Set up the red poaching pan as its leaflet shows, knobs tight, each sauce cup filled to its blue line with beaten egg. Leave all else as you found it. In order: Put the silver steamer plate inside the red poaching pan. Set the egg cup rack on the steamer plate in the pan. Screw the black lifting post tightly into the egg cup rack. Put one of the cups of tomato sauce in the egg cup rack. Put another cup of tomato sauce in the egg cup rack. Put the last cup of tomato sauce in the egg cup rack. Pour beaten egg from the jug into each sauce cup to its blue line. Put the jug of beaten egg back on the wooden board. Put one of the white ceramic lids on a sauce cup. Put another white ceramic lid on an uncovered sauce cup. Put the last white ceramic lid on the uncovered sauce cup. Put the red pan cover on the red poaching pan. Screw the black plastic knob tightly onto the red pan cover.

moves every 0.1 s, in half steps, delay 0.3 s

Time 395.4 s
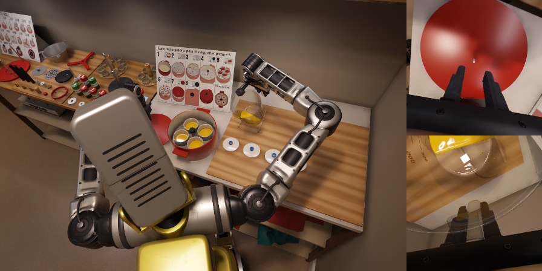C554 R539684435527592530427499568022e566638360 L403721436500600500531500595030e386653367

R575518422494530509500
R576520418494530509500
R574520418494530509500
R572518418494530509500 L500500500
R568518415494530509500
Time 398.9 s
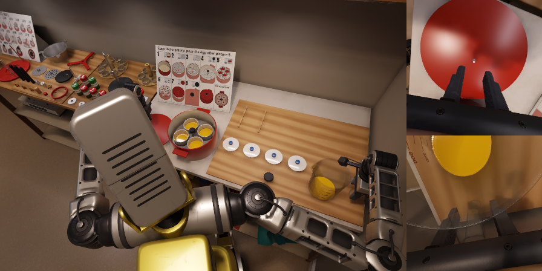C554 R611721339500600500539500592050e580663274 L403721436500600500531500595030e386653367

R468414531498460500500e512448521 Le500502500
R450434550498436500500e515444531
R435466565498416500500e519472542
R427488574500406500500
R423498575500402502500
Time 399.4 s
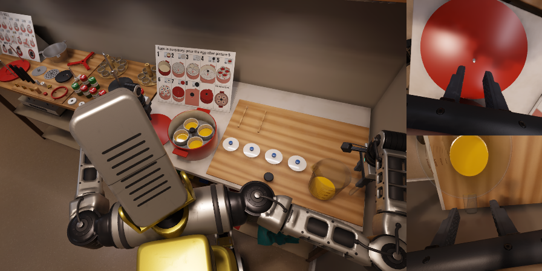C554 R608701343500600501525499597050e581657276 L404721436500600500531500595030e386653367

R423500575500402502500
R425504574500404500500
R428516572502408500500e515510572
R433536567502414500500
R445560555500428500495
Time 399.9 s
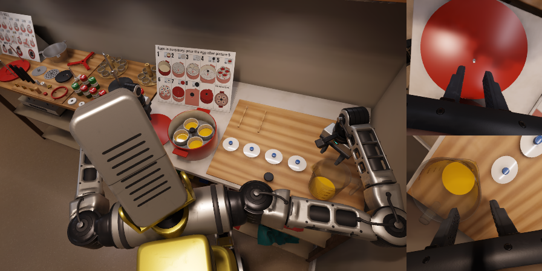C554 R589696361500600500445500583050e587653290 L403721436500600500531500595030e386653367

R463582538500450500500
R478586520500472500500
R491574506500488500500
R498552502
R502524500
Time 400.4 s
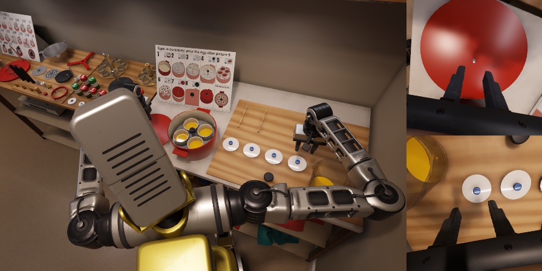C554 R572711377500600500403500525045e589654307 L403721436500600500531500595030e386653367

hold
hold
hold
R500524500
R500550500
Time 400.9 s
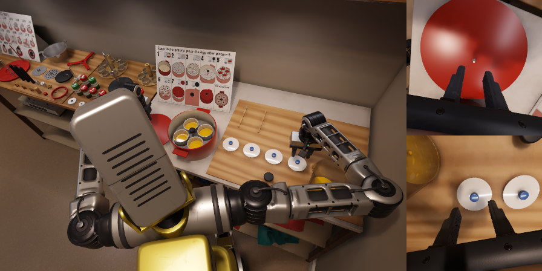C554 R572720378500600500403501523045e589654309 L403721436500600500531500595030e386653367

R500560500
R500554500
R500542500502500500500
R502530500
R500514500
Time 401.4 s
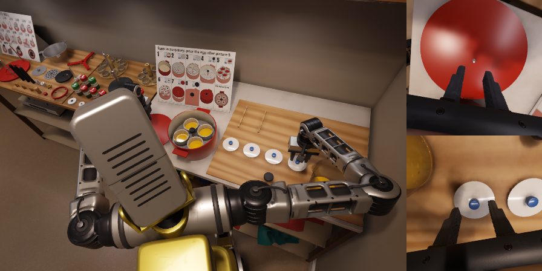C554 R572728378500600500403501523045e589654311 L403721436500600500531500595030e386653367

R500504500
hold
R500500500500500500460
R500500500500500500460
R500500500500500500467
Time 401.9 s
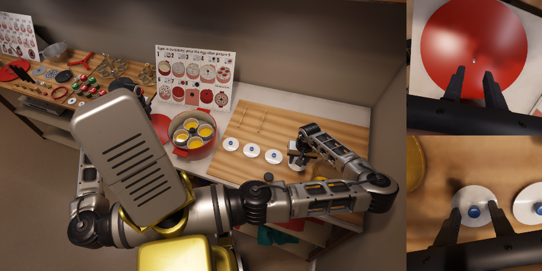C554 R572734378500600500403500523045e589655312 L403721436500600500531500595030e386653367

hold
hold
hold
R500468500
R496434501
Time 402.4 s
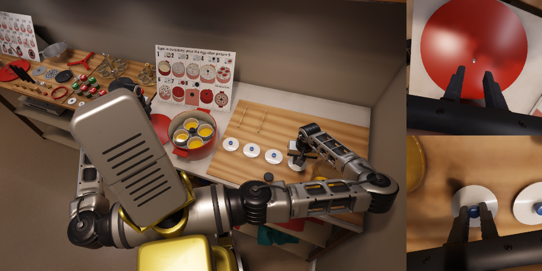C554 R572735378500600500403500523017e589655312 L403721436500600500531500595030e386653367

R487410506
R475402512498502500500e502506502
R453408522498504500500
R433422532500506500500
R415448541500508502500
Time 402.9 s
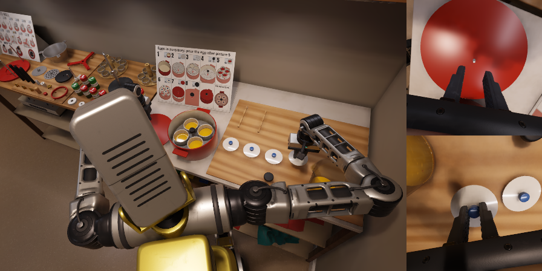C554 R570720379500600501403500523017e589654310 L403721436500600500531500595030e386653367

R404468545500508502500
R398486548500508500500
R398496548500508500500e474506599
R398500548500510500500e464502599
R398500548502510500500e456500596
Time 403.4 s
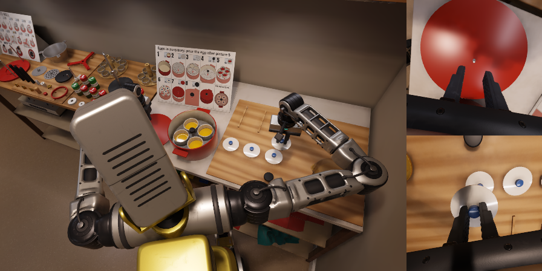C554 R550705388500600500404500529017e587656324 L403721436500600500531500595030e386653367

R398500548502508500500
R398500548500508502500
R398500548500508502500
R398500548502510500500
R398500548502510500500
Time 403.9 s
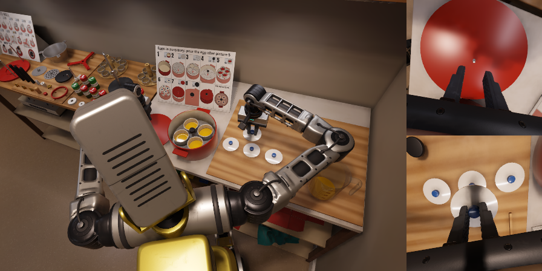C554 R525705400501600500407501536017e577657350 L403721436500600500531500595030e386653367

R398500548500508500500
R398500548500508500500
R400498549502508500500
R400498549502508500500
R398500548502508500500
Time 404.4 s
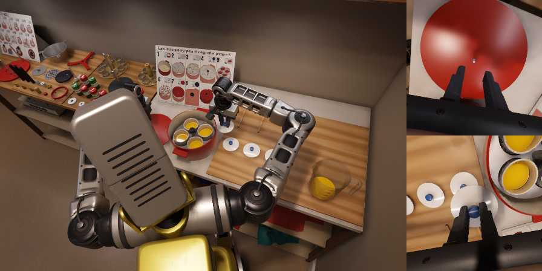C554 R498705412500600499410501544017e556658371 L403721436500600500531500595030e386653367

R398500548502510500500
R402500547502510500500
R419500540502506500500
R439500532502504500500
R468498519
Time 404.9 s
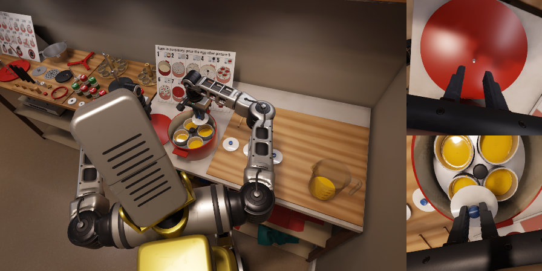C554 R468705426501600499415501552017e528657382 L403721436500600500531500595030e386653367

R489498506
hold
hold
R502524500
R502546500
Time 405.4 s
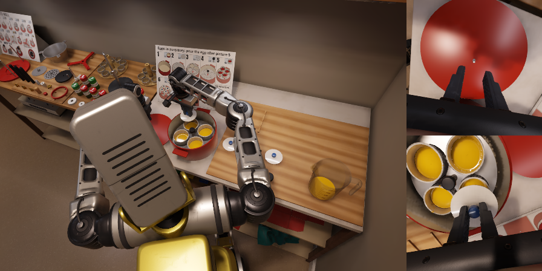C554 R457705431501600500416500554017e510656383 L403721436500600500531500595030e386653367

R502558500
R500552500
R500540498
R500526498
R500518500
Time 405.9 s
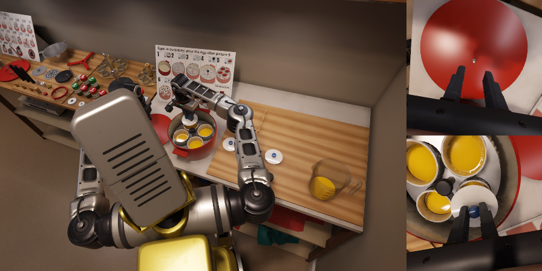C554 R457714431501600500416500554017e510660383 L403721436500600500531500595030e386653367

R500518500500500500528
R500512500
hold
hold
hold
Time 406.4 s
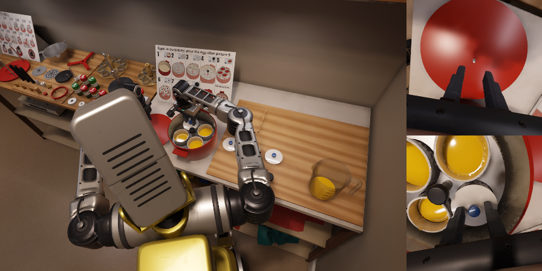C554 R457720431500600500416500554032e510663383 L403721436500600500531500595030e386653367

hold
R502466500
R509436498
R535426484
R565442467
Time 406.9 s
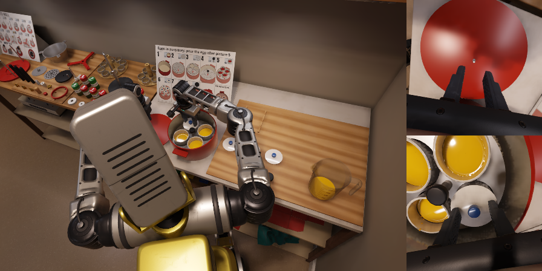C554 R457720431501600500416501554045e510664383 L403721436500600500531500595030e386653367

R591466458
R600488451
R605500448
R607502448
R607506448
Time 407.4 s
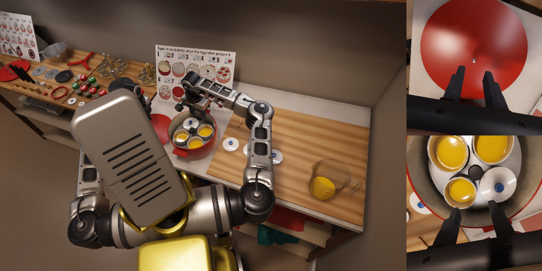C554 R469706426500600501416500554045e526657383 L403721436500600500531500595030e386653367

R605508448
R605512448
R605516448
R605522450e586498418
R603526450
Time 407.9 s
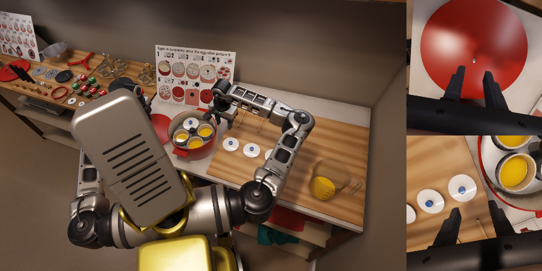C554 R497706412500600501416500554045e556659371 L403721436500600500531500595030e386653367

R602528452
R602530452
R600532451
R596532453
R583526460
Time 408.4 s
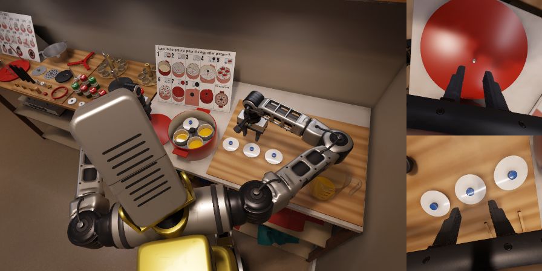C554 R527713398500600501416500554045e577659350 L403721436500600500531500595030e386653367

R562518471
R533510484
R511504494
hold
R500500500500502500500
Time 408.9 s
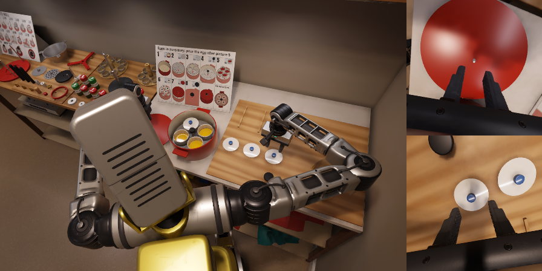C554 R548719388500600500416500554045e586658328 L403721436500600500531500595030e386653367

hold
R500504500
R502524500
R502548500
R500558502
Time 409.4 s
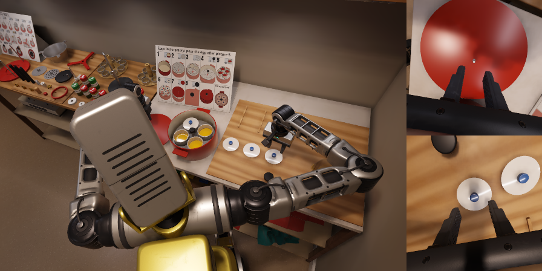C554 R548720388500600500416500555045e587658327 L403721436500600500531500595030e386653367

R500554502
R500542500
R500530500
R500514500
R500504500
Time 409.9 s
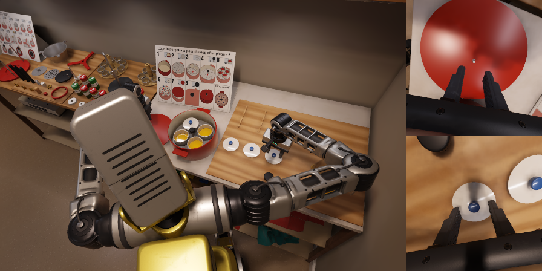C554 R549732388500600500416500555045e586659329 L403721436500600500531500595030e386653367

hold
R500500500500500500460
R500500500500500502460
R500500500500500502475
R500500500500500500500
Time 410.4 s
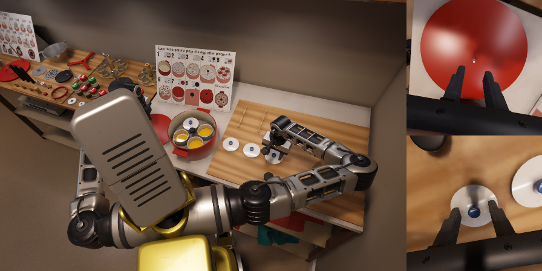C554 R549735388500600500416500555040e586660329 L403721436500600500531500595030e386653367

hold
hold
R500472500
R498440502
R489414502
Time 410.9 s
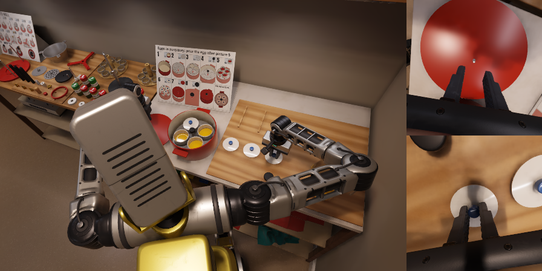C554 R549735388500600500416500555017e586660329 L403721436500600500531500595030e386653367

R477406506
R457410510
R438422517
R419442522e474496573
R408462526e467494581
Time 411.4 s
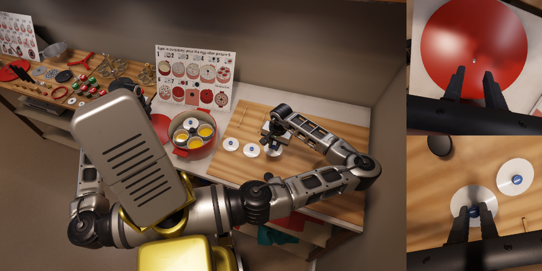C554 R545716389500600501416499555017e586658328 L403721436500600500531500595030e386653367

R402482527e453498589
R397494528e447500588
R395500528
R397500528
R397500528
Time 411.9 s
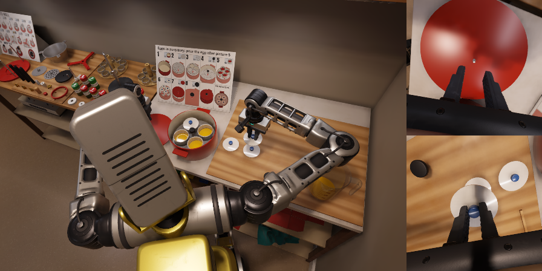C554 R522705395500600500416500555017e579657347 L403721436500600500531500595030e386653367

R397500528
R397500528
R397500528
R397500528
R397500528
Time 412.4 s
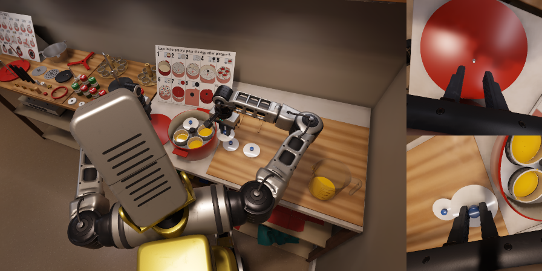C554 R495705402500600500416500555017e561658368 L403721436500600500531500595030e386653367

R397498528
R397498528
R398500526
R402500525
R419500522
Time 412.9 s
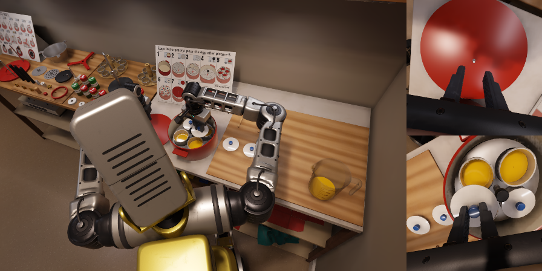C554 R467705409500600500416500555017e536658380 L403721436500600500531500595030e386653367

R440500517
R468500510
hold
hold
hold
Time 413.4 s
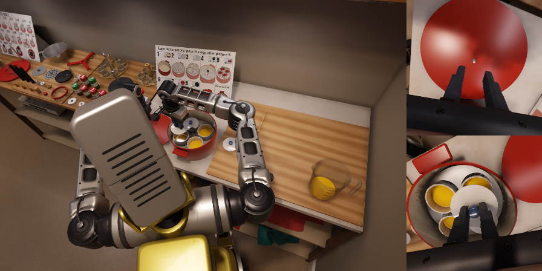C554 R446705415500600500416500555017e512657383 L403721436500600500531500595030e386653367

R500522502
R500546502
R500558500
R500554498
R502540498
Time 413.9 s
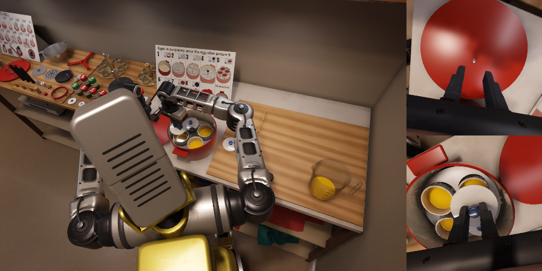C554 R446708415500600500416500555017e510657383 L403721436500600500531500595030e386653367

R500526500
R500518502
R500518500500500500528
hold
hold
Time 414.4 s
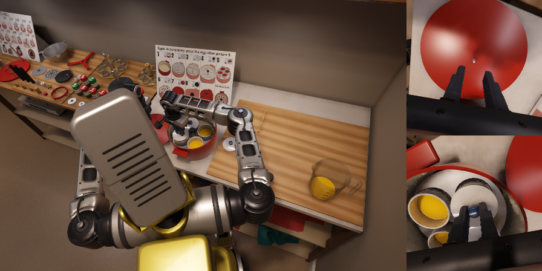C554 R446718415500600500416500555017e511663383 L403721436500600500531500595030e386653367

hold
R500500500
hold
hold
R500470500
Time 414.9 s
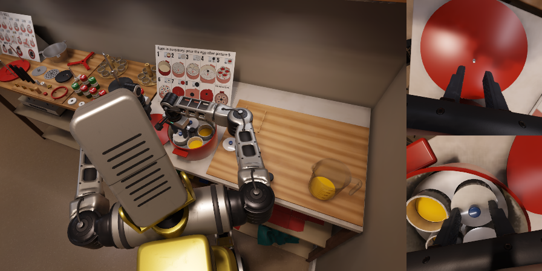C554 R446721415500600500416500555045e511664383 L403721436500600500531500595030e386653367

R506440499
R534428494
R564438485
R589462480
R600486478
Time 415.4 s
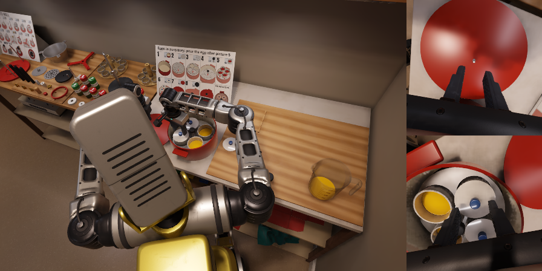C554 R446714415500600500416500555045e511661383 L403721436500600500531500595030e386653367

R606500477
R608502475
R608502475
R608504475
R606508477
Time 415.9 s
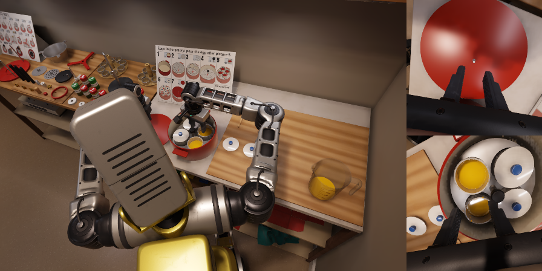C554 R471706410499600501416499555045e535658381 L403721436500600500531500595030e386653367

R606514477
R604522476
R604530476
R600540478
R593544480
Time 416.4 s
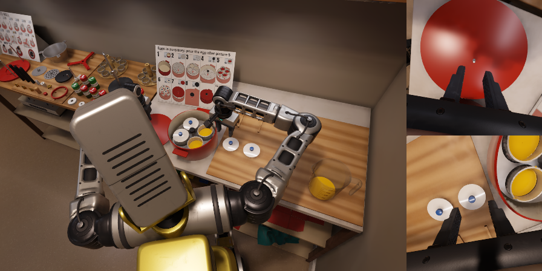C554 R500708403499600501416499555045e560659368 L403721436500600500531500595030e386653367

R576542484
R555534488
R530518493
hold
hold
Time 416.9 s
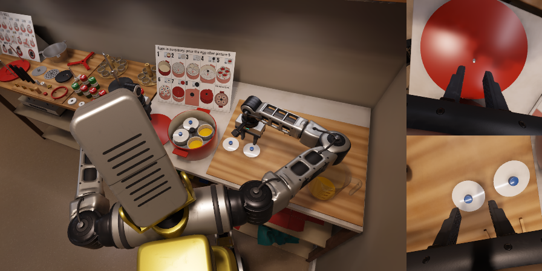C554 R523718398500600500416499555045e576662350 L403721436500600500531500595030e386653367

hold
hold
R500526500e497500504
R500550502
R500560502
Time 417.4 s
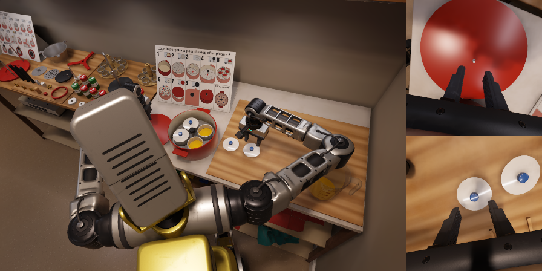C554 R526719398500600500416500555045e578662348 L403721436500600500531500595030e386653367

R500554500
R500542498
R500530500
R500516500
hold
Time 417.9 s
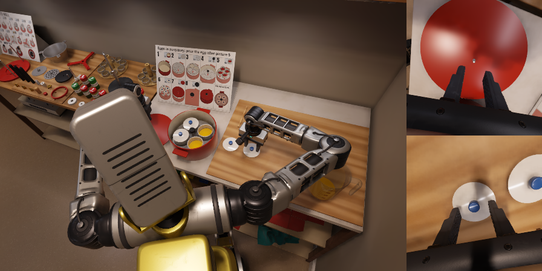C554 R526732398500600500416500555045e577664348 L403721436500600500531500595030e386653367

hold
R500500500500500500460
R500500500500500500460
R500500500500500500469
hold
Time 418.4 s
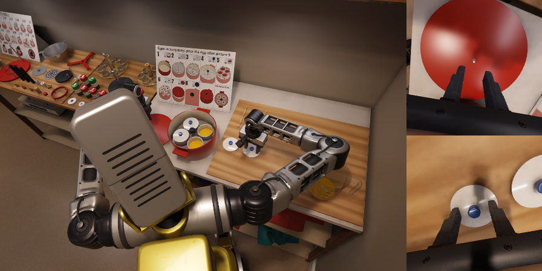C554 R526735398500600500416500555044e577665349 L403721436500600500531500595030e386653367

hold
hold
hold
hold
R500466500
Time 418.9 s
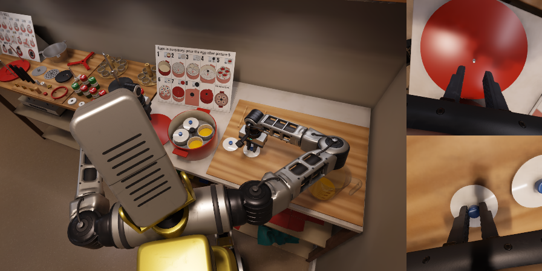C554 R526735398500600500416500555017e577665349 L403721436500600500531500595030e386653367

R498432502
R486408508
R471400513
R449406523
R429424532e454476563
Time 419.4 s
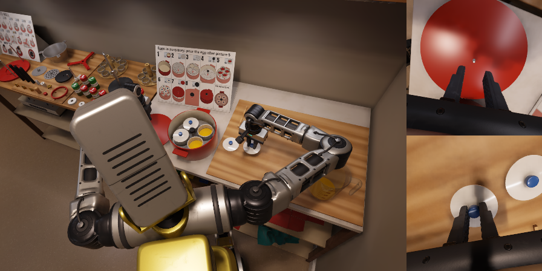C554 R525725398500600500416500555017e578664348 L403721436500600500531500595030e386653367

R411450541
R400472545
R396488546
R394496546
R396500546
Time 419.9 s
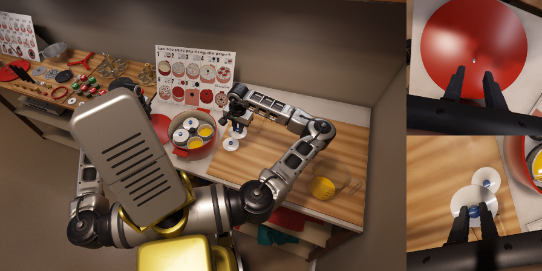C554 R511706405500600500416500555017e568658361 L403720436500600500531500595030e386653367

R398502546
R414500539
R436500529
R467500516
R489500506
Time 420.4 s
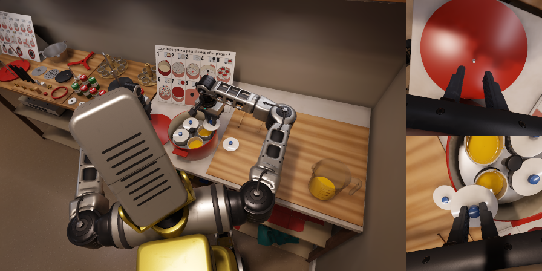C554 R480705418500600499416500555017e543658378 L403721436500600500531500595030e386653367

R500500502
hold
R500504500
R500524500
R500544500
